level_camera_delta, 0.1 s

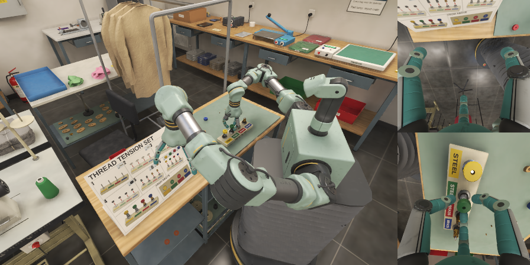R 179 773 937, 0 100 0, -43 0 91, 36, tips 0 -26 146, 23 13 147, -22 13 147. L -83 540 486, 0 100 0, 33 0 94, 142, tips 0 82 147, 71 -41 147, -71 -41 147. Base. Camera 1664, -2 66 75, 100 3 0

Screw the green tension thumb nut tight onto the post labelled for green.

R499500500500427500500t500500500i500500500m500500500 L500500500500500500500 B500500500
